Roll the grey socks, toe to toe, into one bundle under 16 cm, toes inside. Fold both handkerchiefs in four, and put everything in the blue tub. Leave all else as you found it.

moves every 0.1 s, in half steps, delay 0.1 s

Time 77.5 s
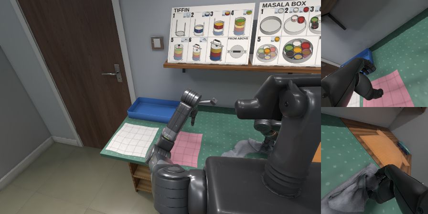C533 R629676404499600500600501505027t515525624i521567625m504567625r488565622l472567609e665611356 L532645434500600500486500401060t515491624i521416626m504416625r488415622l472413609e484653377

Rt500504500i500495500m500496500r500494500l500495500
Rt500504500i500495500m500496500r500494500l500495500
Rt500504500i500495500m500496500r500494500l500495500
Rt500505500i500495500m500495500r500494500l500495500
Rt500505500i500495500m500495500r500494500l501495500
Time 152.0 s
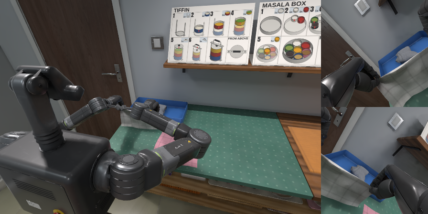C533 R474646458513590541528457586000t515535625i518548625m504548626r487548622l473549610e526631375 L426646474513590542472544414000t515463624i521450625m503455625r488453622l473451610e342648424

hold
hold
hold
hold
hold
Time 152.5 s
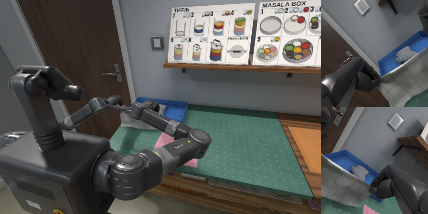C533 R474646458513590541528457586000t515535625i518548625m504548626r487548622l473549610e526631375 L426646474513590542472544414000t515463624i521450625m503455625r488453622l473451610e342648424

hold
hold
hold
hold
hold
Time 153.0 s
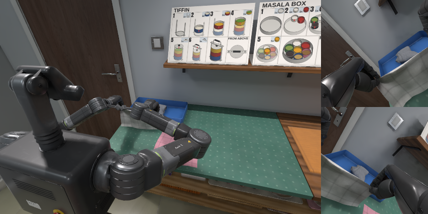C533 R474646458513590541528457586000t515535625i518548625m504548626r487548622l473549610e526631375 L426646474513590542472544414000t515463624i521450625m503455625r488453622l473451610e342648424

hold
hold
hold
hold
hold
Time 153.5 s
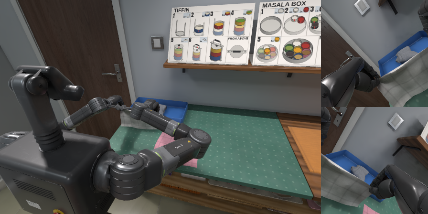C533 R474646458513590541528457586000t515535625i518548625m504548626r487548622l473549610e526631375 L426646474513590542472544414000t515463624i521450625m503455625r488453622l473451610e342648424

hold
hold
hold
hold
hold
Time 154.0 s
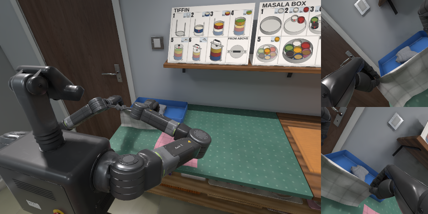C533 R474646458513590541528457586000t515535625i518548625m504548626r487548622l473549610e526631375 L426646474513590542472544414000t515463624i521450625m503455625r488453622l473451610e342648424

hold
hold
hold
hold
hold
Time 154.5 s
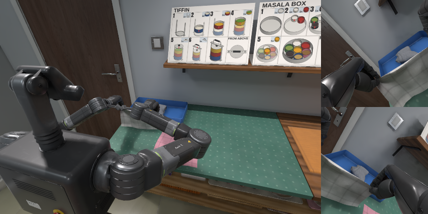C533 R474646458513590541528457586000t515535625i518548625m504548626r487548622l473549610e526631375 L426646474513590542472544414000t515463624i521450625m503455625r488453622l473451610e342648424

hold
hold
hold
hold
hold
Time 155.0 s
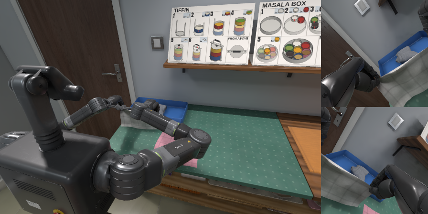C533 R474646458513590541528457586000t515535625i518548625m504548626r487548622l473549610e526631375 L426646474513590542472544414000t515463624i521450625m503455625r488453622l473451610e342648424

hold
hold
hold
hold
hold
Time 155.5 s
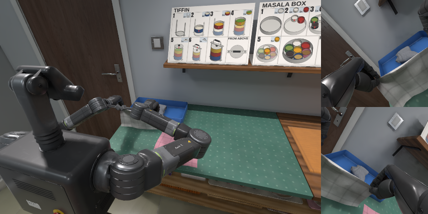C533 R474646458513590541528457586000t515535625i518548625m504548626r487548622l473549610e526631375 L426646474513590542472544414000t515463624i521450625m503455625r488453622l473451610e342648424

hold
hold
hold
hold
hold
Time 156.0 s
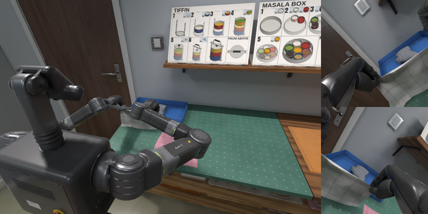C533 R474646458513590541528457586000t515535625i518548625m504548626r487548622l473549610e526631375 L426646474513590542472544414000t515463624i521450625m503455625r488453622l473451610e342648424

hold
hold
hold
hold
hold
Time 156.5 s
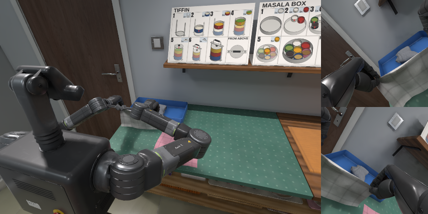C533 R474646458513590541528457586000t515535625i518548625m504548626r487548622l473549610e526631375 L426646474513590542472544414000t515463624i521450625m503455625r488453622l473451610e342648424

hold
R500498500 L500498500500502500500
R502496503503496501500 L501496504502512499500
R504492509504494499500 L502492511503524498500
R506490513506492498500 L501490516503530498500
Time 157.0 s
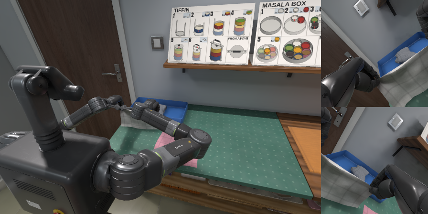C533 R475646459513590542527456586000t515535625i518548625m504548626r487548622l473549610e526631375 L427646475516590541468544416000t515463624i521450625m503455625r488453622l473451610e341648424

R506488516506492498500 L501490516503534498500e457480497
R507490514504490499500 L501490516503534498500e457478497
R506490513504492499500 L503490515505532497500e465478497
R505490511504492499500 L504490514503528498500
R504492509 L502492511503522498500
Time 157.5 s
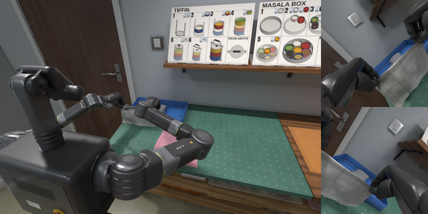C533 R476644463511588546520453586000t515535625i518548625m504548626r487548622l473549610e528630373 L428644479528588538448547429000t516463624i521450626m503455625r488453622l473451610e332644423

R503494505502496499500 L499494506502514499500
hold
L499496498
hold
hold
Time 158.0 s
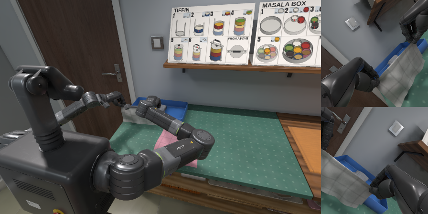C533 R476643464510587547518452586000t515535625i518548625m504548626r487548622l473549610e529629372 L428643480531588536442548434000t516463624i521450626m503455625r488453622l473451610e329641423

hold
hold
hold
hold
hold
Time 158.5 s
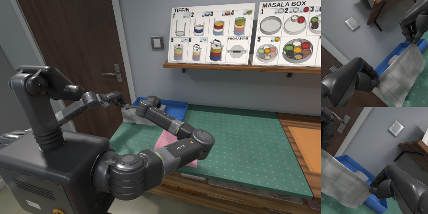C533 R476643464510588547518452586000t515535625i518548625m504548626r487548622l473549610e529630372 L428643480531588536442548434000t516463624i521450626m503455625r488453622l473451610e329641423

hold
hold
hold
hold
hold
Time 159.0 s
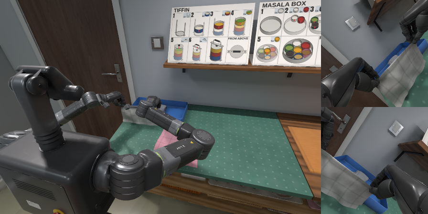C533 R476643464510588547518452586000t515535625i518548625m504548626r487548622l473549610e529630372 L428643480531588536442548434000t516463624i521450626m503455625r488453622l473451610e329641423

hold
hold
hold
hold
hold
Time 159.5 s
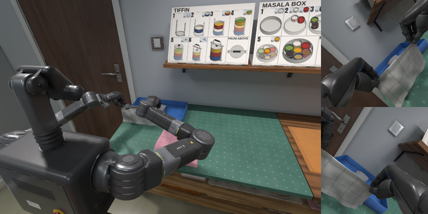C533 R476643464510588547518452586000t515535625i518548625m504548626r487548622l473549610e529630372 L428643480531588536442548434000t516463624i521450626m503455625r488453622l473451610e329641423

hold
hold
hold
R494514484 L496514483
R490532471500502500500e504514488 L492530469
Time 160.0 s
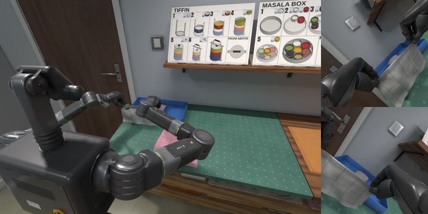C533 R476643464510587547518452586000t515535625i518548625m504548626r487548622l473549610e529630372 L428644480531588536442548434000t516463624i521450626m503455625r488453622l473451610e329641423

R486542457 L488540457499500498500
R485538455 L486536454
R484534451498500501500 L485534452498498501500
R485530448496500501500 L485530448
R484524446 L485524445497498502500
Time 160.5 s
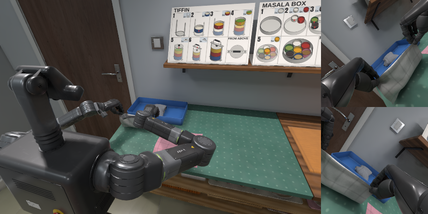C533 R473653454510588547519452586000t515535625i518548625m504548626r487548622l473549610e530634368 L425653470531588536443548433000t516463624i521450626m503455625r488453622l473451610e324647417

R482522447496502501500e502512489 L484522446497496502500
R481520446494502502500e500510493 L482520444495492503500
R482520447492504503500 L485520445493488504500
R484520446491504501500 L485520445494484506500
R484518451493504500500 L486518449494484506500
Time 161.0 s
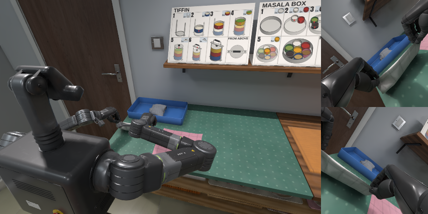C533 R469659441510590543521456587000t515535625i518548625m504548626r487548622l473549610e530638365 L421659457527590535446544428000t516463624i521450626m503455625r488453622l473451610e320651411

R490510466496502501500 L490510466496488505500
hold
L501498497
R500498500
hold
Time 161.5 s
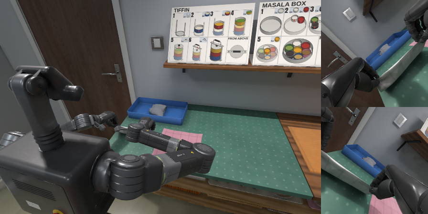C533 R467661436510591540523459588000t515535625i518548625m504548626r487548622l473549610e529641365 L419661451522591534450541423000t516463624i521450626m503455625r488453622l473451610e322654410

hold
hold
R492508481494502502500 L494508480494494502500
R487520463488504503500 L489520462489488505500e509512496
R484528451485504503500 L486530449487484506500e514518493
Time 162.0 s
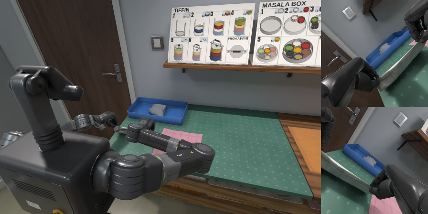C533 R466662434510592538523461589000t515535625i518548625m504548626r487548622l473549610e529641365 L418662449521592532452539421000t516463624i521450626m503455625r488453622l473451610e322654410

R484530451486504504500e492514498 L486530449488482508500
R484532451488504503500e491516497 L486532449490482507500
R483532453489504502500e489520495 L487532451490484507500
R483536453491504501500e490524492 L485538452492484506500
R485536455492504503500 L486536457492484503500
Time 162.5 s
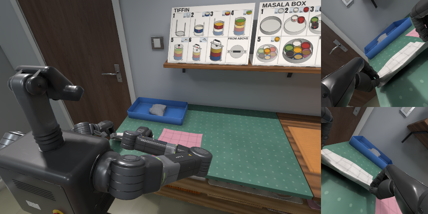C533 R462670422508596527527471592000t515535625i518548625m504548626r487548622l473549610e527645364 L415670437512596526462529412000t516463624i521450626m503455625r488453622l473451610e326660407

R488532460494504502500 L488534460494486502500
R489526469 L491526468497488502500
R492516481497502499500 L495516482
R497506492498500501500
L499500498
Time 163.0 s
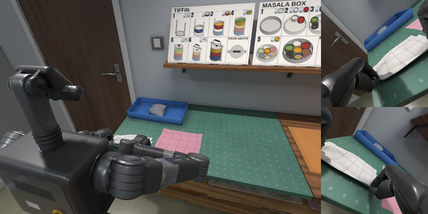C533 R460677414508597524530475592000t515535625i518548625m504548626r487548622l473549610e524650362 L412677430508597524470525408000t515463624i521450626m503455625r488453622l473451610e327665401

hold
hold
hold
hold
R501498502
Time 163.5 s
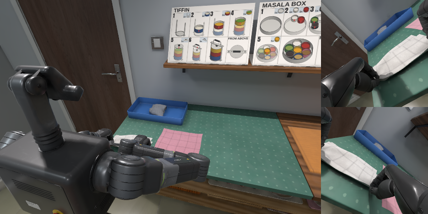C533 R460677414507597523530475592000t515535625i518548625m504548626r487548622l473549610e524650362 L412677430508597524470525408000t515463624i521450626m503455625r488453622l473451610e327665401

hold
hold
hold
Rt502520493i502489496m501495497 Li499512495m501503498l499500500
Rt501510496i502498499m500504499r499509502l498508502 Lt501494497i500501499m500493501r499490502l497491502
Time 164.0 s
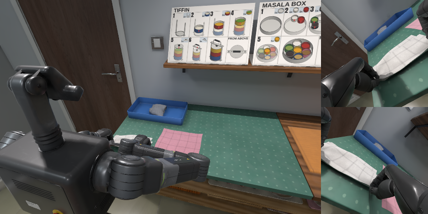C533 R460677415508597523530475592000t515535625i518548625m504548626r487548622l473549610e525650362 L412677430508597524470525408000t515463624i521450626m503455625r488453622l473451610e327665401

R499496498t500490499i502523503m499520501r499522502l497523502 L500496500t500515500i501479502m499474502r498475502l496475503
R500494500t499475500i500531502m499534500r498535501l499531501 L500494500498500501500t499529501i500468501m500462502r499467500l500467500
R501486502494494502500t500472501i500531500m500529500r501523499l502528498 L501486502492506503500t499530501i500467499m501472500r500475499l502474498
R502478503485486503500t500482500i500518498m501518499r502511498 L501478502486514507500i499481498m501484498r502488498l502486498
R502468503479480504500r502506498l502507498 L502466506479520509500m501493498r501491499l502492498
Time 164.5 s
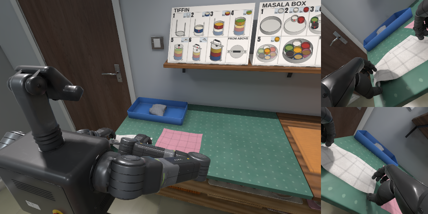C533 R460675415506598521528478594053t515513625i521580627m504581626r486580623l472583611e525650362 L412675430507598521468522408056t515489625i521417626m504419627r487419623l471417611e328665402

R501462504474474505500 L504462507476524511500
R498462504479468504500 L506462508479526509500
R496466505485464503500 L508468509486528507500m500499500
R492472503492464503500 L511474512491532504500
R492478503495466503500e524468489 L513478516492536503500
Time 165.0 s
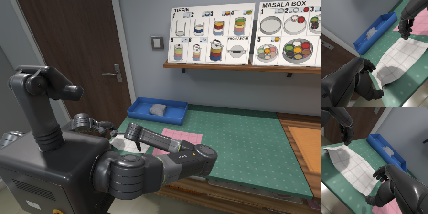C533 R459668416501600505504495600061t515509624i521585626m504585626r488585622l473587609e530641363 L414668431502600504448505415065t515493624i521413625m504413625r487413622l473411609e330658411

R492484503499464503500 L516480521497538499500
R492486503501464502500 L517482522501538497500
R491486501501464502500 L518486524502538496500
R489488502501464502500 L520488523502538496500
R489490502504464502500 L520490523504538495500
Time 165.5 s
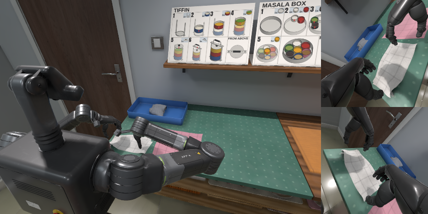C533 R457664416498600504474495596061t515509624i521585626m504585626r488585622l473587609e535635360 L418664437503600502423504436065t515493624i521413625m504413625r487413622l473411609e328653414

R488492503504462502500 L522492522504538495500
R487492502504460502500 L522492522502540496500
R485494503503460501500 L522494519501540497500
R482496505503462501500 L527496518501538497500
R477500505503462501500 L530500516502538499500
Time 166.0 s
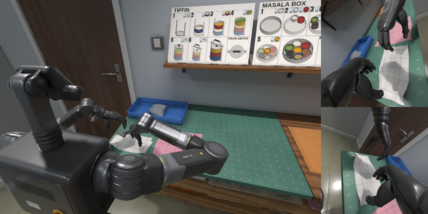C533 R454663418496600506444493582061t515509624i521585626m504585626r488585622l473587609e537632357 L423663442507600501407507465065t515493624i521413625m504413625r487413622l473411609e329650417

R476502507502460499500 L532502515502538499500
R472506509502460499500 L535506513503540501500
R465510509499460498500 L540512510502540503500
R461516509498462497500 L545516506501540504500
R457520512497464495500 L548520504501536504500
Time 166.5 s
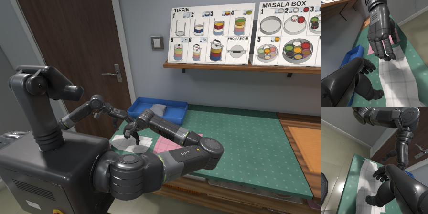C533 R447665420495600504420493559061t515509624i521585626m504585626r488585622l473587609e535632362 L432665446506600500400506497065t515493624i521413625m504413625r487413622l473411609e337648422

R456524513497464495500 L552522502502536506500
R457522512497468495500e464502548 L548522500502532506500
R463520510497474495500 L539518498502528506500
R471514507499480496500 L531516499501522504500
R477510505501484497500 L522510497499516503500
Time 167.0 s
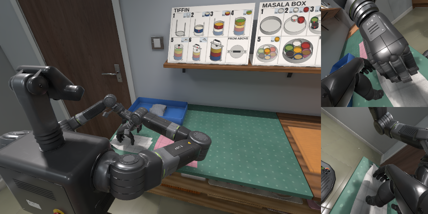C533 R438670423498600501407498538061t515509624i521585626m504585626r488585622l473587609e526633374 L442670447501600500403501523065t515493624i521413625m504413625r487413622l473411609e352647427

R487504502499490498500 L513504498501508502500
L506500498
hold
hold
hold
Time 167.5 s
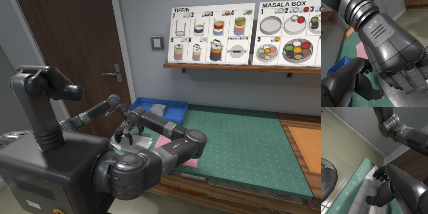C533 R435671423500600500405500530061t515509624i521585626m504585626r488585622l473587609e523633377 L446672447499600500405499530065t515493624i521413625m504413625r487413622l473411609e357646428

hold
R499520496 L498518497
R500540493501498502500 L498538494499500498500
R501548490 L498548494
R502538492 L501538494501498497500
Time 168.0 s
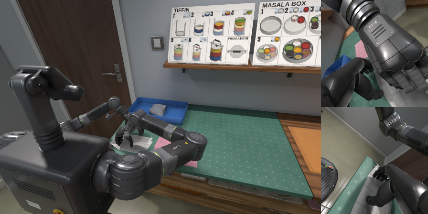C533 R435677423499600500405499530061t515509624i521585626m504585626r488585622l473587609e523635376 L445676446500600499405500530065t515493624i521413625m504413625r487413622l473411609e356648427

R500522493502500499500 L499520496
hold
L499504498
hold
hold
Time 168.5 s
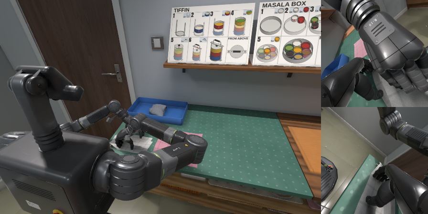C533 R435680422499600501405499530061t515509624i521585626m504585625r488585622l473587609e523637374 L446680446501600500404501529065t514493624i521413625m504413625r487413622l473411609e355651425

R501506497t500507500i500496500m500495500r500495500l500496500 L497504499t501494500i500505500m500505500r500504500l500505500
R502504496
Ri500496500r500495500l500496500 Li500505500r500504500l500504500
Ri500495500m500495500r500495500l500496500 Li500505500m500505500r500505500l500504500
Ri500495500m500495500r500495500l500496500 Lt501494500i500505500m500505500r500505500l500505500
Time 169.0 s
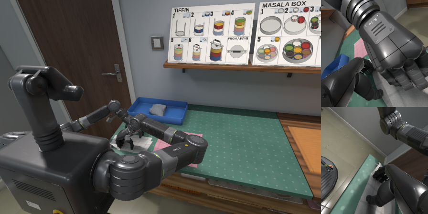C533 R436680422500600501404499530055t514511624i521581626m504581625r488579622l473582609e524637374 L446680446501600500404501529061t514493624i521417625m504416625r487417622l473416609e355651425

Rt501505500i500495500m500495500r500495500l500496500 Li500505500r500505500
Ri500495500m500495500r500495500l500496500 Li500505500m500505500r500505500l500504500
Rt501505500i500494500m500495500r500495500l500496500 Lt500494500i500505500m500505500r500506500l500504500
Rt501505500i500494500m500495500r500495500l500496500 Lm500505500r500506500l500504500
Rt501506500i500494500m500495500r500495500l500496500 Lt500494500i500505500m500505500r500506500l500504500
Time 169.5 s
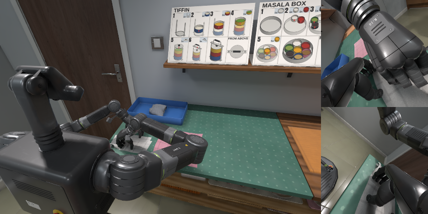C533 R435680422499600501404499530047t514513624i521576626m504574625r488571622l473575609e524637374 L446680446501600500404501529055t514491624i521420626m504421625r487426622l473424609e355651425

R501504497501500502500i500493500m500495500r500495500l500496500 L496504498499500498500t501494500i500505500m500505500r500506500l500505500
R501504497499500503500t500506500i500493499m500495500r500495500l500496500 Lt501494500i500505500m500505500r500506500
Rt500506500i500492499m500495500r500495500l500495500 Lt501494500i500506500m500505500r500506500l500505500
Rt501507500i500493500m500495500r500495500l500495500 Lt501493500i500506500m500505500r500506500l500505500
Rt501507500m500495500r500495500l500495500 Li500506500m500505500r500506500l500505500
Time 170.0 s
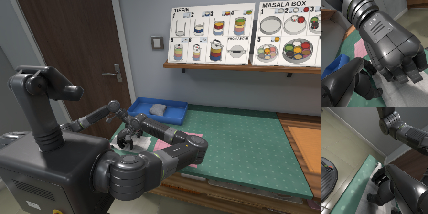C533 R436679422499600501404498530037t514515625i521568625m504567625r488564622l473569609e524638374 L445680446502600500404502529047t514488624i521425626m504427625r487434622l473430609e355651425

Rt501503500i500495500m500495500r500495500l500495500 Li500507499m500505500r500506499l500505500
Ri500493500m500495500r500495500l500495500 Lt501493500i500508499m500505500r500506499l500505500
Rm500495500r500495500l500495500 Lt501497500i500507499m500505500r500506500l500505500
Ri500493500m500495500r500495500l500494500 Li500505500m500505500l500505500
Ri500492499m500494500r500495500l500494500 Li500504500m500505500r500505500l500505500
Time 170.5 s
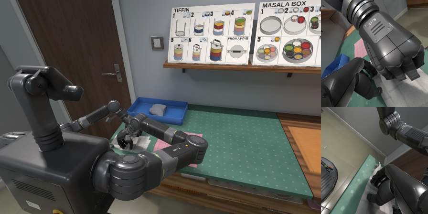C533 R435679422498600501404498529029t514516625i521560626m504558626r488556622l472560609e524638374 L445680446502600500404502529036t514486624i521434625m504435625r487444622l473439609e355651425

Ri500491499m500494500r500495500l500494500 L501504497i500504500m500505500r500506500l500505500
R502504499i499491499m500494500r500494500l500494500 Li500505500m500505500r500506500l500505500
R502502499i499493499m500494500l500494500 L499502498i500505500m500505500r500505500l500506500
Ri500494498m500494499l500495500 Li500505500m500505500l500506500
Rt501514498i500495498m500498498 L499502498i500506500m500505500l500505500
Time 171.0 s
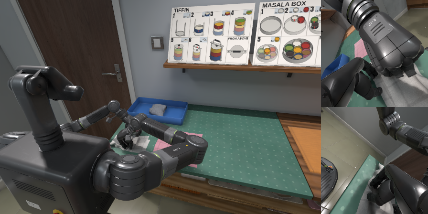C533 R435679422498600501404498529019t515517625i521551626m504550626r488548622l472552610e524638374 L445680446502600500404502529031t514486624i521439626m504442625r487452622l472446609e355651425

Rt501521497i499493497m500498498 Li500506500m500506500
Rt502525495i499491497m500498498 Li500507499m500506499
Ri499492497m500496499 Li500507499m500506499
Rt501515496m500495499 Li500506499m500501499
Rt501516496 Li500505499
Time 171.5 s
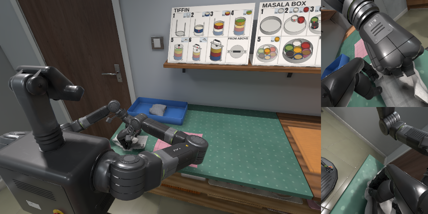C533 R436680422498600501404498529000t516530624i521545624m504546624r488547622l472549610e524638373 L446680446502600500404502529020t515484624i521448625m504449625r487453622l472451609e355651425

Li500504499
Rt501517495 Lt501487499i500502499m500502500
Lt501480497i500504498m500504499
Rm501496498 L499500498t502473495i499507497m500506498
Lt502478495i499508497m500506498
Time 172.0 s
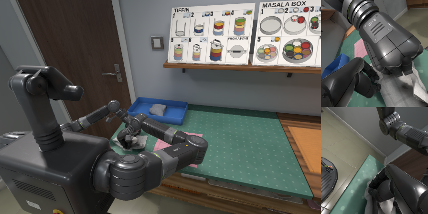C533 R435679422498600501404498529000t516531624i521545624m503545625r488547622l472549610e524638373 L445680446502600500404502529005t515472623i521454624m504451624r487453622l472451609e355651425

Lt501484496i499509497m500507498
L500498500
Lt501483495i499510496m501506498
L500500500
Lt502482495
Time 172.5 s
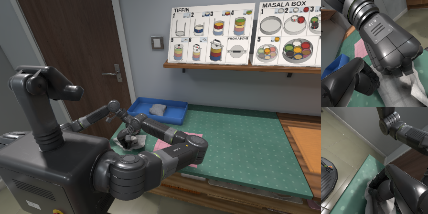C533 R436679422498600501404498529000t516531624i521545624m504545624r488547622l472549610e524638373 L445679446502600499404502529000t515468623i518455624m504454625r487453622l472451609e355651425

hold
Lt502481494
hold
R499498498t501518494i498492496 L499498498
R499488498t501519494i498491496 L499486498
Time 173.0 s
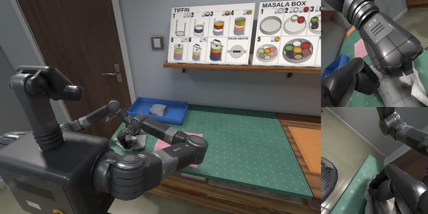C533 R436679422498600501404498529000t516531624i521545624m504545624r488547622l472549610e524638373 L445680446502600499404502529000t515468624i518455623m504455625r487453622l472451609e355651425

R499476498t501519494m501496498 L499474498500502500500
R500466500 L501464497
R501466497 L501466497
R501476497 L501476497
hold
